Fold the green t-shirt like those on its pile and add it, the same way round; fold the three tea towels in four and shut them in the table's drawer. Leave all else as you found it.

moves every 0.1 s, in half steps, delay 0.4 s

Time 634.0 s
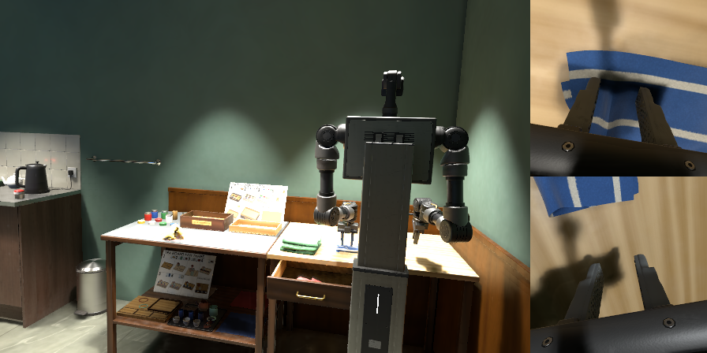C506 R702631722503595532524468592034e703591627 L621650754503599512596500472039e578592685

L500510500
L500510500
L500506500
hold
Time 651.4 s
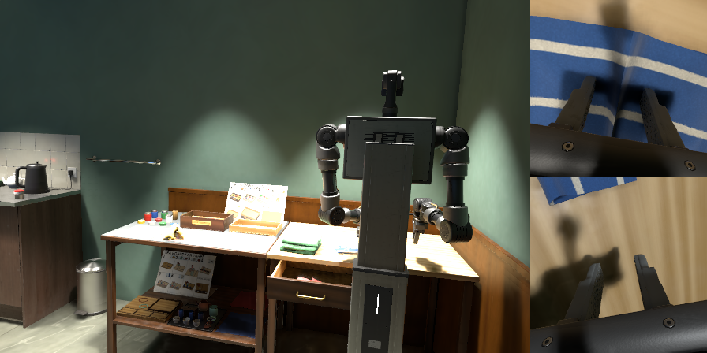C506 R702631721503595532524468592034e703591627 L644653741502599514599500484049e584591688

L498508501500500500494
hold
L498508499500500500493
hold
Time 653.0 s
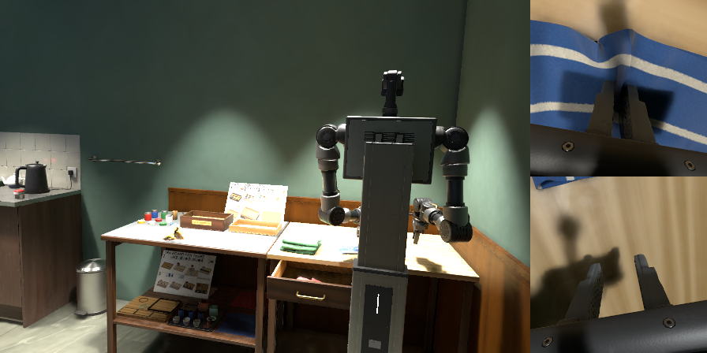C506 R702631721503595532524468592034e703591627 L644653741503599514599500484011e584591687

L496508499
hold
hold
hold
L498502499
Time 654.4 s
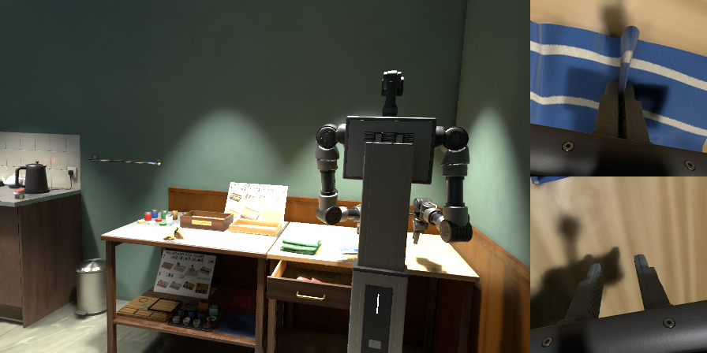C506 R702631722503595532524468592034e703591627 L644647740503599514599500484004e581591691

L500478500
L499484498501500498500
L499492498
hold
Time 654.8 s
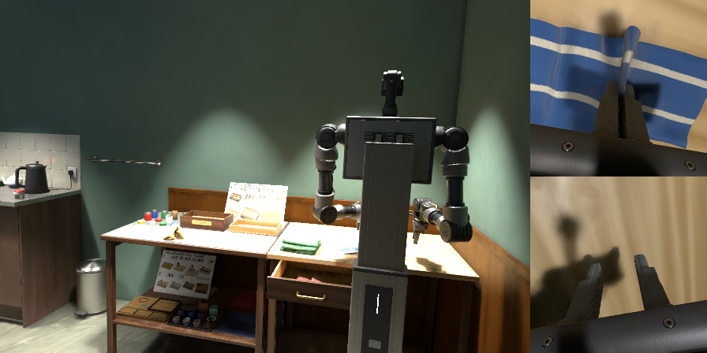C506 R702631722503595532524468592034e703591627 L644641740504598517599499483004e577591695

L500500500
hold
hold
L500488500502500499500
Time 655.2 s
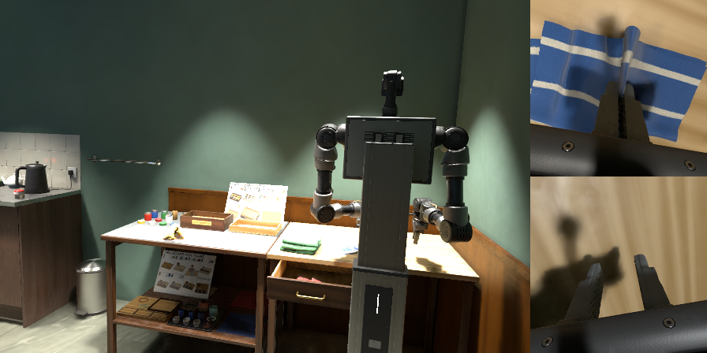C506 R702631722503595532524468592034e703591627 L643638740505598518599498483004e575590698

L498474501504500499500
L499460502506500498500
L499452502508502498500
L499446502510502497500
L497446503507502496500
L497446503508502498500
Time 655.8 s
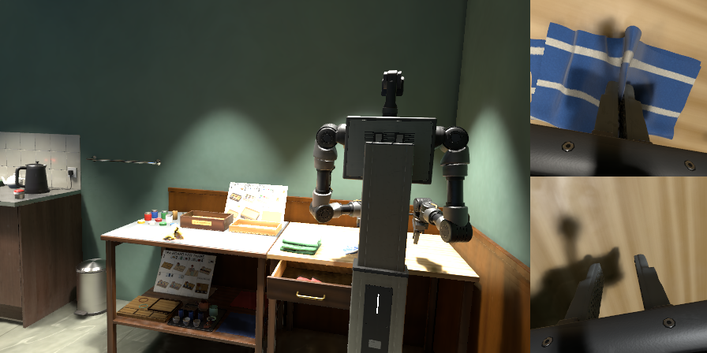C506 R702631721503595532524468592034e703591627 L643636740506598520598498483004e573590701

L494446502510502497500
L494446502510502499500
L494448502508502498500e490468556
L494460502506500498500e495474545
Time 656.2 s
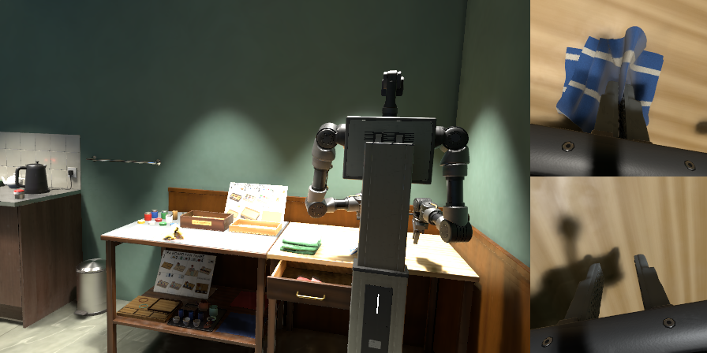C506 R702631722503595532524468592034e703591627 L643625741508596526598497482004e568586712

L494472500504500499500e495482528
L498486499e499492511
Le499496504
hold
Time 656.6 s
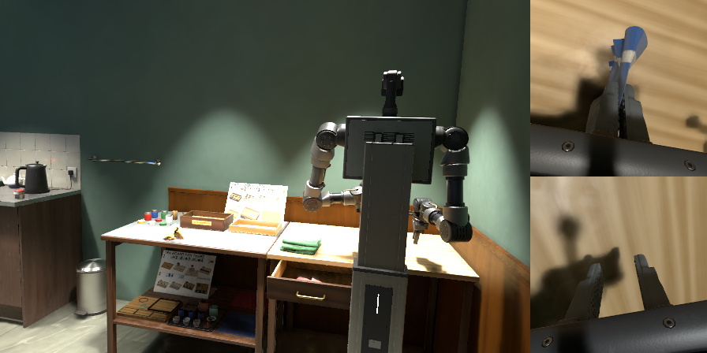C506 R702631722503595532524468592034e703591627 L642614741509594532598497480004e564580724

L500500500502500501500
hold
L500498500500500500500
hold
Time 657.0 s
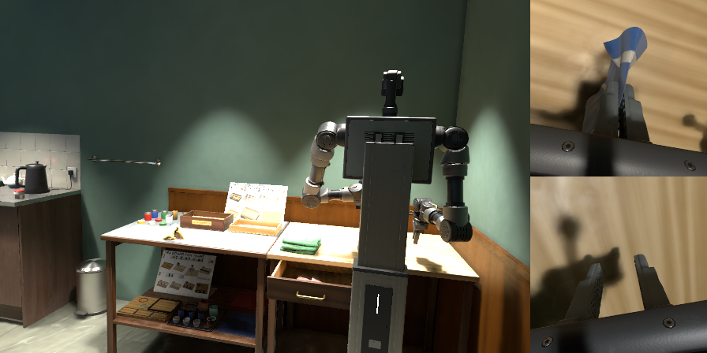C506 R702631722503595532524468592034e703591627 L641610741510594534598497480004e564577728

hold
L500500500
hold
hold
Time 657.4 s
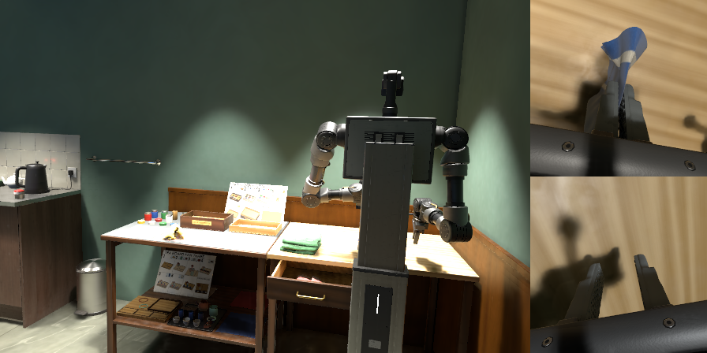C506 R702631722503595532524468592034e703591627 L641610741509593534598498480004e564577729

hold
L500500500 B498500500
B490500500
B477500500
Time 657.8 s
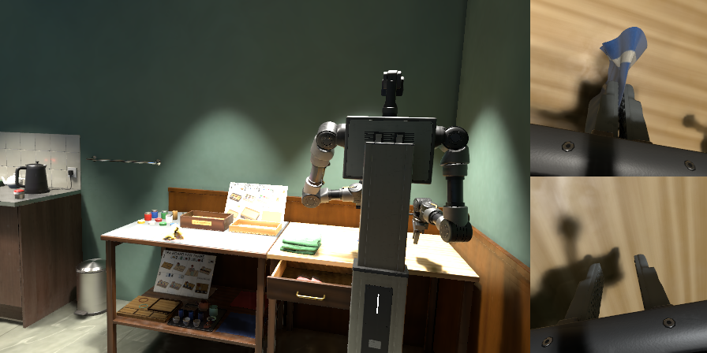C506 R702631722503595532524468592034e703591627 L641610741510593534598497480004e564577728

B463500500
B451500501
B442500501
B439500501
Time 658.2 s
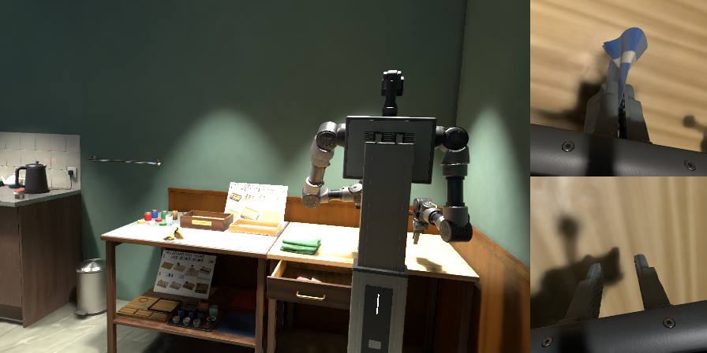C506 R701631721503595532524468592034e703591625 L641611740509594534598497480004e563577727

B439500501
B445500501
B455500500
B465500500
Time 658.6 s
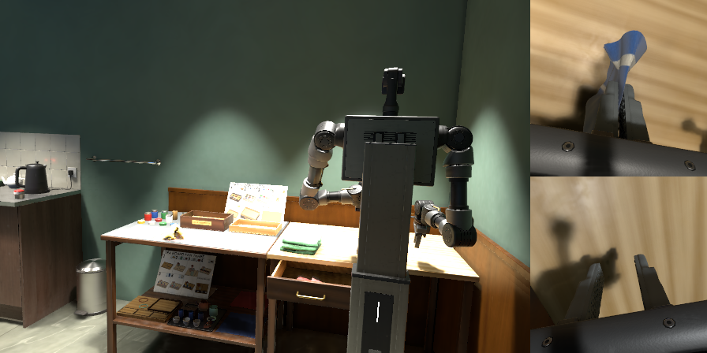C506 R696631702503595532524468592034e698591607 L635610721509593534598497480004e558577709

B480500500
hold
hold
hold
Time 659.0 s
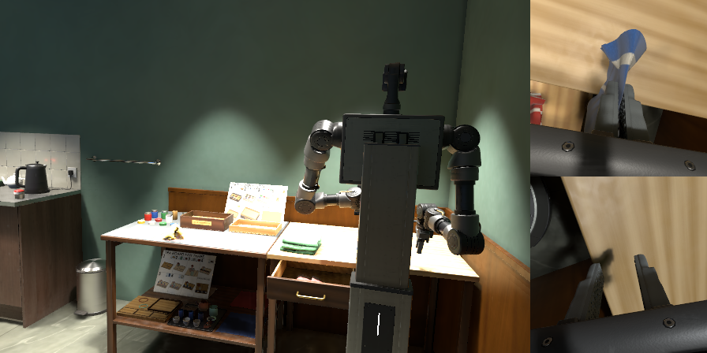C506 R689631679503594533524468591034e691591585 L628610698510593535598497480004e552577686

hold
hold
hold
hold
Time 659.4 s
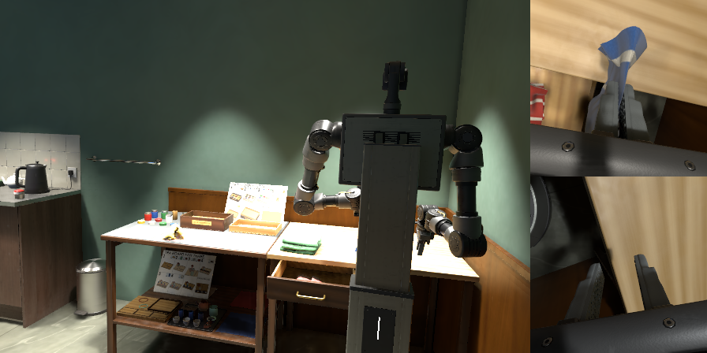C506 R688631674503595533524468592034e690591580 L627610694509593534598497480004e550577681

hold
hold
hold
hold
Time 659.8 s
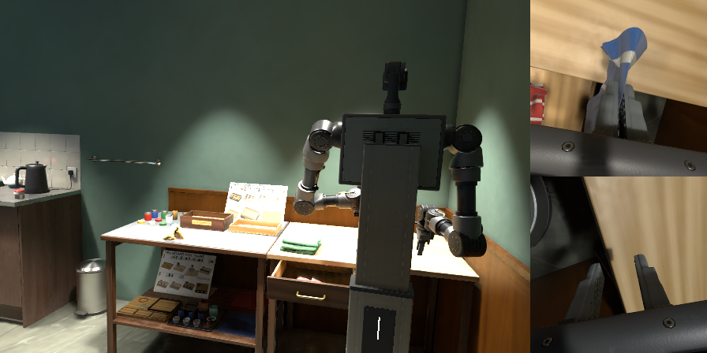C506 R688631674503595533524468592034e690591580 L627610694509593534598497480004e550577681

hold
hold
hold
hold
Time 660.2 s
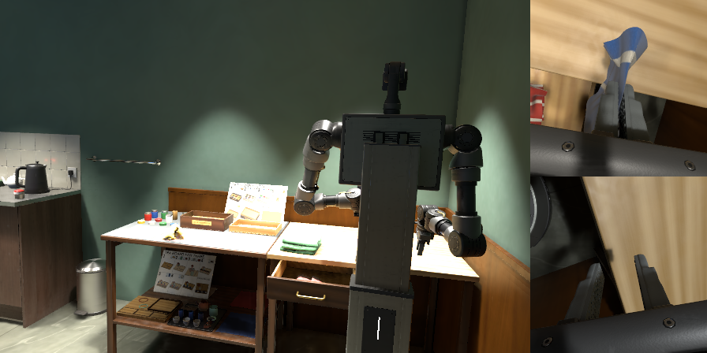C506 R688631675503595532524468592034e690591580 L627610694509594534598497480004e550577681

hold
hold
hold
hold
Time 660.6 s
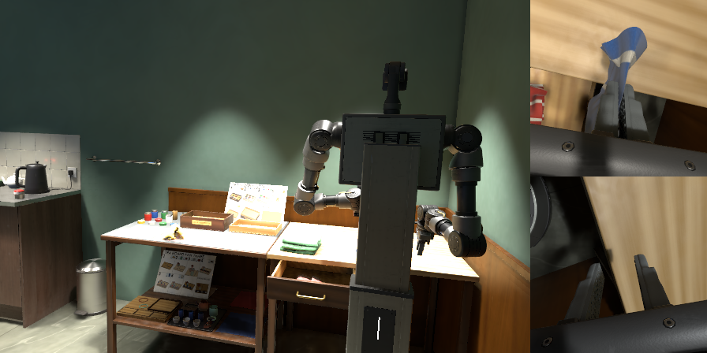C506 R688631675503595532524468592034e690591580 L627610694509593534598497480004e550577681

hold
hold
hold
hold
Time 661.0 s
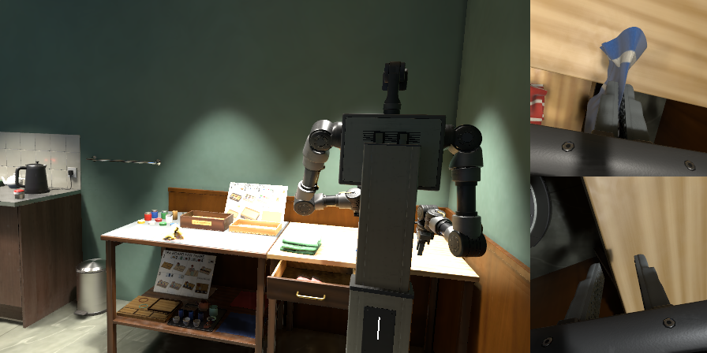C506 R688631675503595532524468592034e690591580 L627610694509593534598497480004e550577681

L498500501
L487500497501500502500
L472500495501500504500
L455500493504502507500
L444500490504502509500
L437500490504502509500
L437502488503502510500
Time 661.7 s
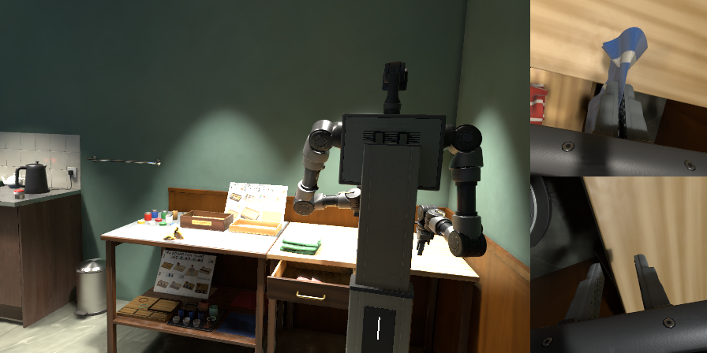C506 R688631675503595532524468592034e690591580 L626610694509593534598498480004e549576681

L437502490503502510500
L439500489504502509500e454474512
L437500490505502511500e454472514
L439500489505502511500e454474508
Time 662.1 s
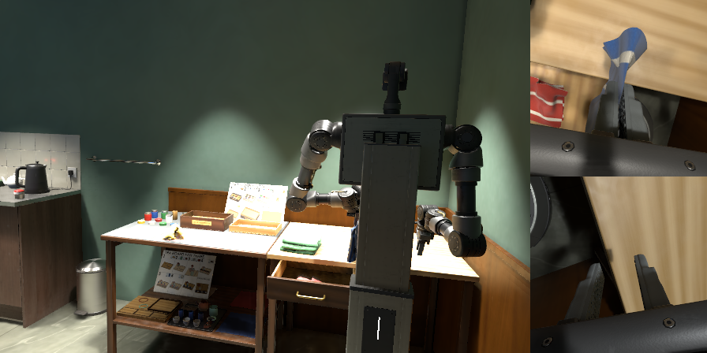C506 R688631675503595532524468592034e690591580 L616610692504593537598504479004e540573684

L440504491503502510500e454478500
L438506491501502510500e454478498
L436508492499500511500
L438510493499500511500
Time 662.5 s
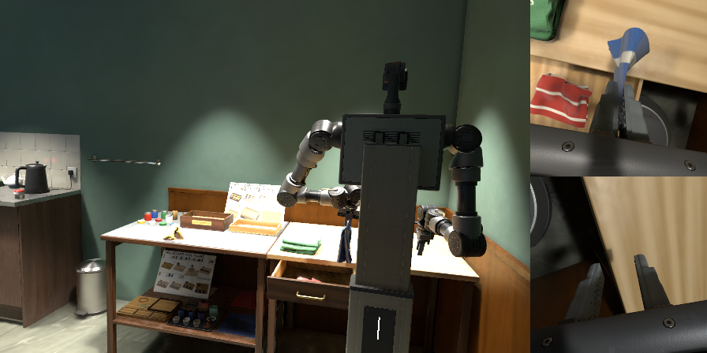C506 R688631675503595532524468592034e690591580 L603611690499592540597511478004e530568686

L438512493499502511500
L438512493499502513500
L438512493499500513500
L438510493499500511500
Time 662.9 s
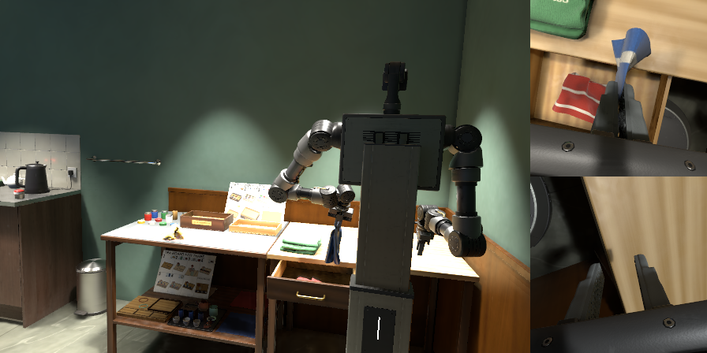C506 R688631675503595532524468592034e690591580 L590612688493591541596518477004e520563686

L438510493499500511500
L438510493499502511500e461470492
L439512495499502511500
L441516497499500511500
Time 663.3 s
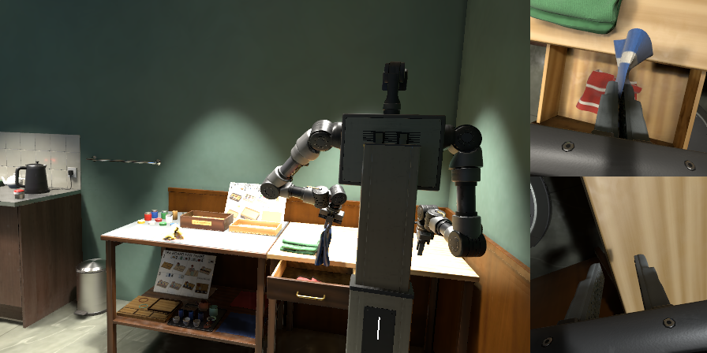C506 R688631675503595532524468592034e690591580 L577614687485590541593526476004e511559683

L443522496499498511500
L443526496496498509500
L444528498496498509500
L444528500496498509500
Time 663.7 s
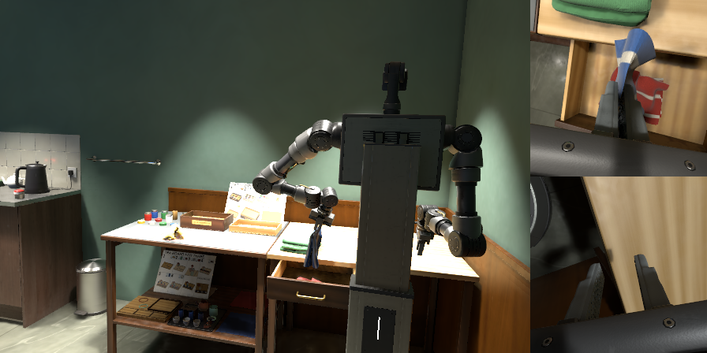C506 R688631675503595532524468592034e690591580 L566616686480589540591532475004e502553681

L444528500496498509500
L444528500496498509500
L444528500496498509500
L446528500496498507500
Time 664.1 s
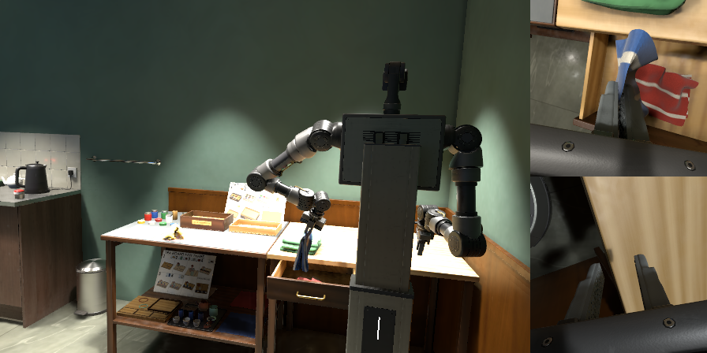C506 R688631675503595532524468592034e690591580 L552622686473588538589538475004e495549676

L458522499496500507500
L471514499
L486506502
L494502502
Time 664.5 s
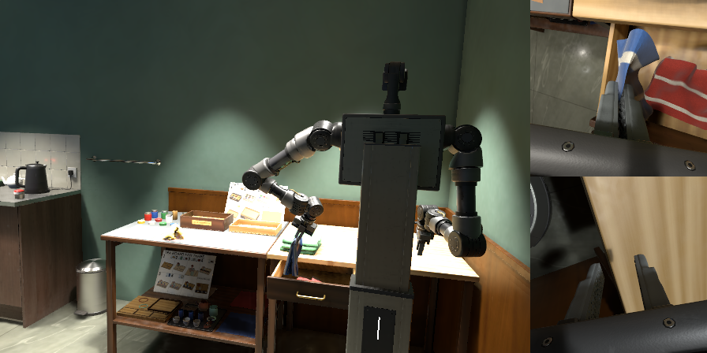C506 R688631675503595532524468592034e690591580 L541628686467588535587543475004e491548671

hold
L500500500
hold
hold
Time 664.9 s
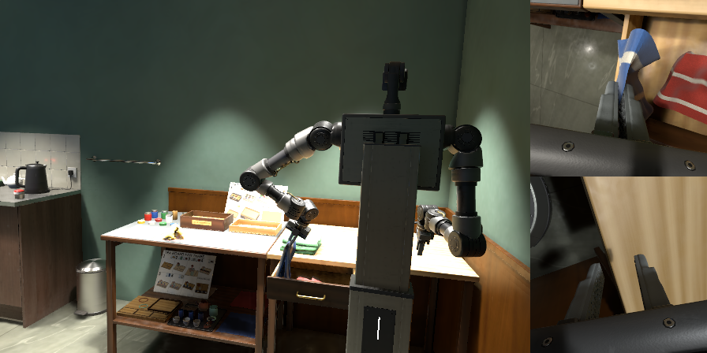C506 R688631675503595532524468592034e690591580 L534631685464587533585545474004e488548666

hold
hold
hold
hold
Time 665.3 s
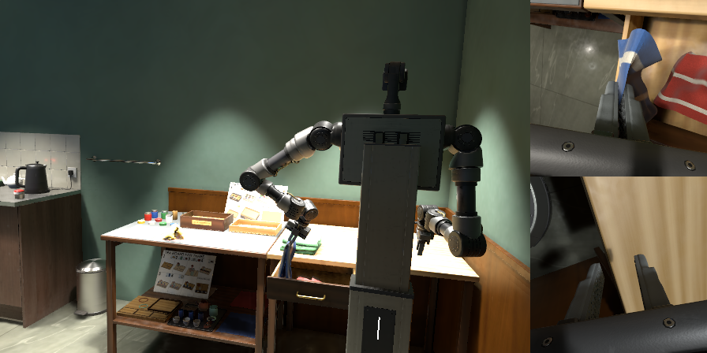C506 R688631675503595532524468592034e690591580 L534631685464587533585545474004e488548666

hold
L500510500499498502500
L502520501
L504532501496496501500
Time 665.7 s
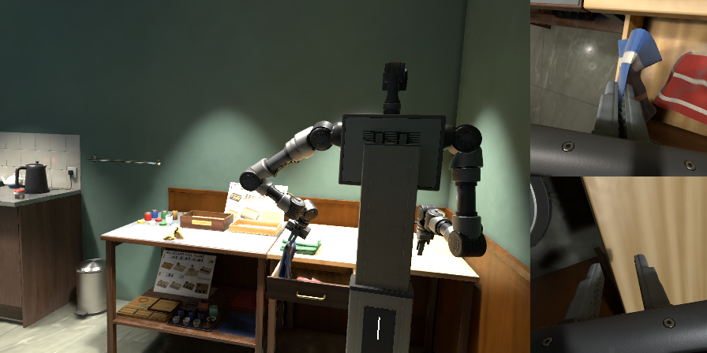C506 R688631675503595532524468592034e690591580 L534631686464587533585545474004e488548666

L505536503496496501500
L508538498496494501500
L515536500499496502500
L526530495498496501500e532534498
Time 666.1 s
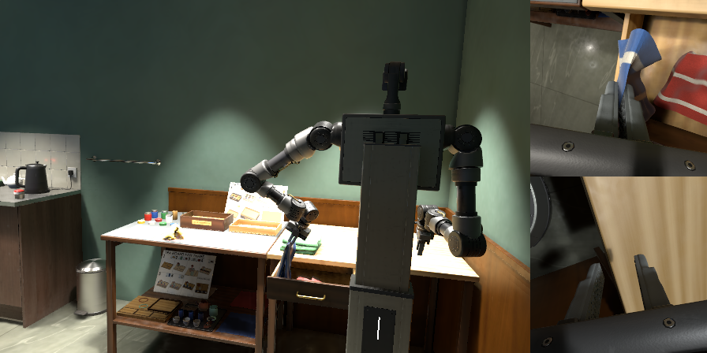C506 R688631675503595532524468592034e690591580 L534633685463587532585546475004e490551665

L531524494e531530508
L535522491498498499500e531526506
L537524490
L537524490499498498500
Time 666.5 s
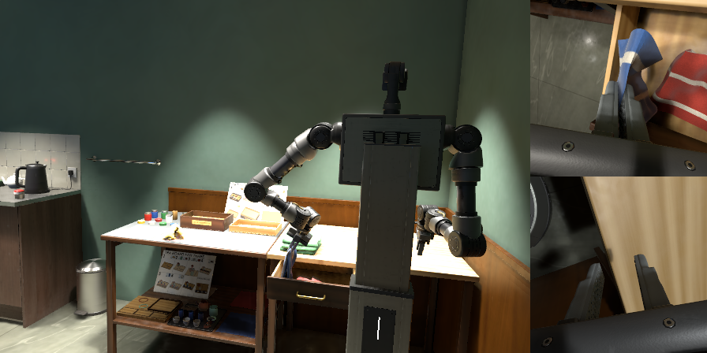C506 R688631675503595532524468592034e690591580 L536641685461588528586545477004e494560658

L535524491498498499500
L535524491
L533526491
L531526492
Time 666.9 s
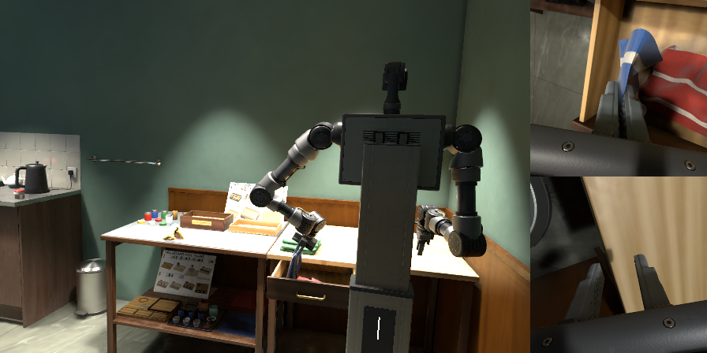C506 R688631675503595532524468592034e690591580 L542645684461588527586545477004e501566659

L532526489499498498500
L533526491
L533526491
L533526493498500501500
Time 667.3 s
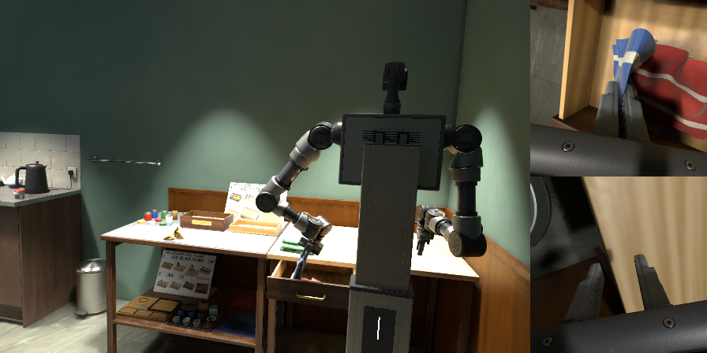C506 R688631675503595532524468592034e690591580 L550651682462589525587544477004e507571658

L533526491498500499500
L533528491
L533526491
L533526491
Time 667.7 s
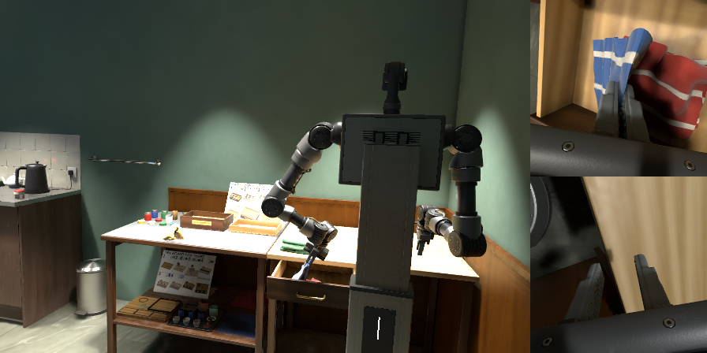C506 R688631675503595532524468592034e690591580 L557657680462589525587543478004e514576656

L533526491
L533526491
L533524491
L535526491
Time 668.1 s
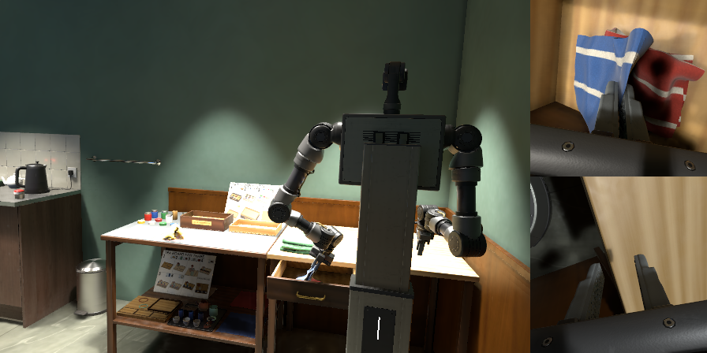C506 R688631675503595532524468592034e690591580 L563663679463590524588543478004e521581652

L535526491
L533524491
L533522491
L527518493
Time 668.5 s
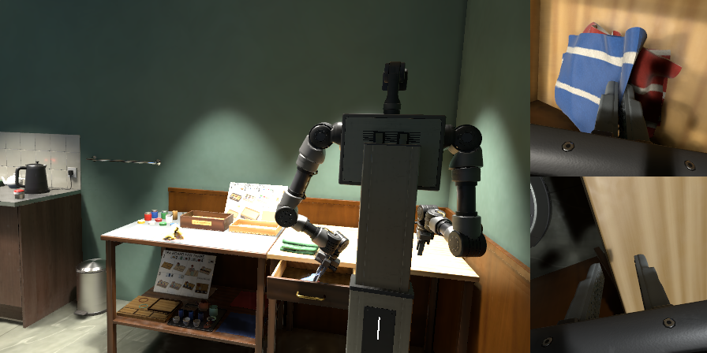C506 R688631675503595532524468592034e690591580 L570668677462590524588543478004e529585649

L519512495
L510506497
hold
hold
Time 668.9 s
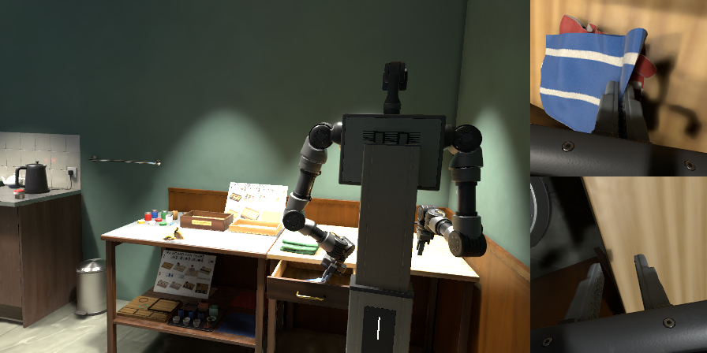C506 R688631675503595532524468592034e690591580 L577673675462590524588543478004e537588646

hold
hold
L500502500501500502500
L500504500500500506500
L502504499501500510500
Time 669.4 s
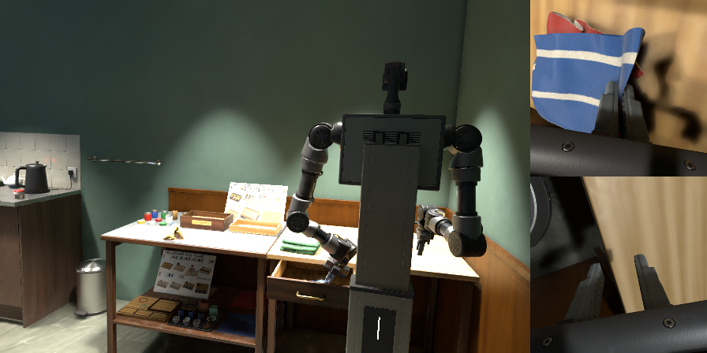C506 R688631675503595532524468592034e690591580 L580675674463590524588542478004e540589645

L504504499504500514500
L504504499504500514500
L504504499502502514500
L504504499501502512500
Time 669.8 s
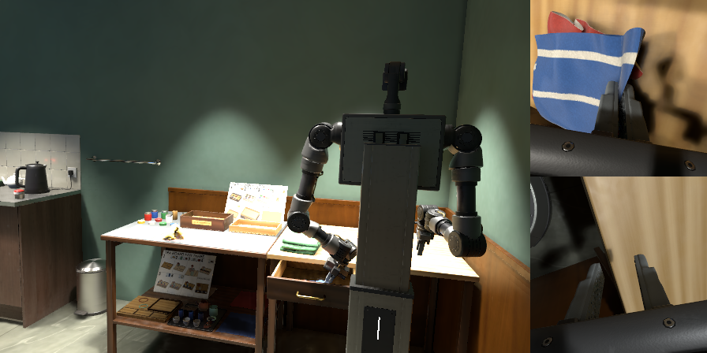C506 R688631675503595532524468592034e690591580 L580675674460589524586545478004e541589645

L504506499502500514500
L502504499501500512500
L502502499
hold
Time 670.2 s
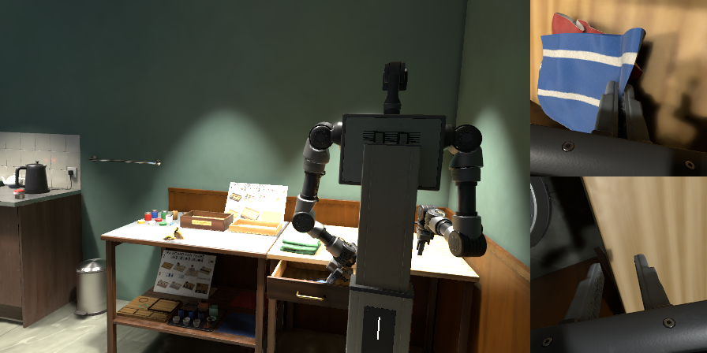C506 R688631675503595532524468592034e690591580 L581676674452584526582553478004e547590649

hold
hold
hold
L502498499502500499510
